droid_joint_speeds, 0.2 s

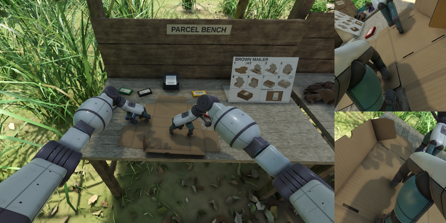R joints 44 27 -44 78 74 -70 -59, 665 -75 22, 0 1 -100, 9 100 1, 49, tips 23 11 153, 21 106 155, 9 54 91. L joints 52 19 -31 45 82 -79 -91, 764 162 3, 1 -18 -98, -2 98 -18, 17, tips 24 -32 133, 26 -84 135, 8 -54 93. Torso joints 564. Base. Head 0 46. Camera 111 0 766, 70 0 -72, 0 -100 0

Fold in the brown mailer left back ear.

[0.00, 0.00, 0.00, 0.00, 0.00, 0.00, 0.00, 0.60, 0.000, 0.000, 0.000, 0.000, 0.000, 0.000, 0.000, 0.000, 0.000, -0.01, -0.01, 0.00, 0.02, -0.01, 0.01, 0.02, 0.86, 0.000, 0.000, 0.000, 0.000, 0.000, 0.000, 0.000, 0.000, 0.000, 0.000, 0.000, 0.000, 0.00, 0.00, 0.00]
